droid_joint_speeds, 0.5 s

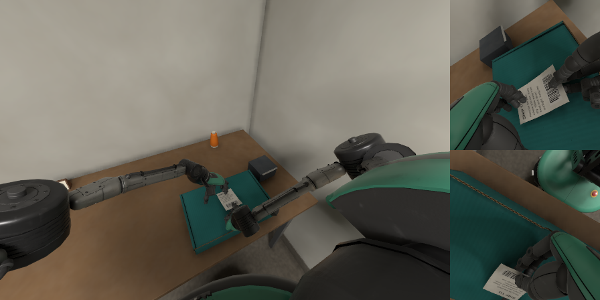R joints 58 56 -113 124 13 -69 -74, 343 -206 97, 89 -16 -42, -41 7 -91, 0, tips 15 40 124, 24 50 125, 6 52 124, -10 43 55, -22 42 50. L joints 76 -2 -113 64 100 -36 -18, 412 -156 111, -9 13 -99, -18 97 14, 83, tips 15 2 125, 21 -96 126, 4 -96 125, -12 -96 121, -28 -97 106. Torso joints 421. Base. Head -26 41. Camera 78 -37 688, 67 -33 -66, -43 -90 0

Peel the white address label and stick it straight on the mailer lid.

[0.00, 0.00, 0.00, 0.00, 0.00, 0.00, 0.00, 1.00, 0.000, 0.000, 0.000, 0.000, 0.000, 0.000, 0.000, 0.000, 0.000, 0.000, 0.000, 0.000, 0.000, 0.000, 0.000, -0.01, -0.01, 0.00, -0.02, 0.00, 0.00, -0.01, 0.13, 0.000, 0.000, 0.000, 0.000, 0.000, 0.000, 0.000, 0.000, 0.000, 0.000, 0.000, 0.000, 0.000, 0.000, 0.000, 0.000, 0.000, 0.000, 0.000, 0.00, 0.00]
